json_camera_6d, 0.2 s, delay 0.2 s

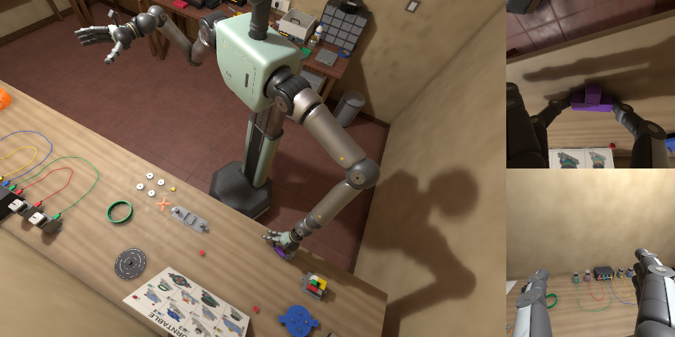R -602 -457 860, -64 66 -39, -75 -65 12, 126, tips 0 -75 145, 23 74 147, 0 74 147, -23 74 147. L 131 405 1106, -37 66 66, 68 68 -30, 55, tips 0 39 145, 23 -102 130, 0 -34 146, -23 -102 130. Base. Camera 1153, 12 -50 -86
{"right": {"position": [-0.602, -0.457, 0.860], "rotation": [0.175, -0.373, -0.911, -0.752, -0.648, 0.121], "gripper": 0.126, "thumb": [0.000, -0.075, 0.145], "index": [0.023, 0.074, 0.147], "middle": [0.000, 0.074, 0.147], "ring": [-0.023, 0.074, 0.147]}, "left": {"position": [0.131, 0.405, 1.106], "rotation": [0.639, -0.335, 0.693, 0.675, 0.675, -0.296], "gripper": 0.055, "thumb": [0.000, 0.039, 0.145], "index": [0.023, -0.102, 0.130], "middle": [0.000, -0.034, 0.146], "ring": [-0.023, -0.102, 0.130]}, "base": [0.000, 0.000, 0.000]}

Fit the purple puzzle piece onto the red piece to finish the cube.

{"right": {"position": [-0.602, -0.456, 0.860], "rotation": [0.176, -0.374, -0.911, -0.752, -0.648, 0.121], "gripper": 0.126, "thumb": [0.000, -0.075, 0.145], "index": [0.023, 0.074, 0.147], "middle": [0.000, 0.074, 0.147], "ring": [-0.023, 0.074, 0.147]}, "left": {"position": [0.135, 0.399, 1.090], "rotation": [0.634, -0.338, 0.696, 0.678, 0.676, -0.288], "gripper": 0.040, "thumb": [0.000, 0.030, 0.144], "index": [0.023, -0.090, 0.139], "middle": [0.000, -0.026, 0.145], "ring": [-0.023, -0.090, 0.139]}, "base": [0.000, 0.000, 0.000]}
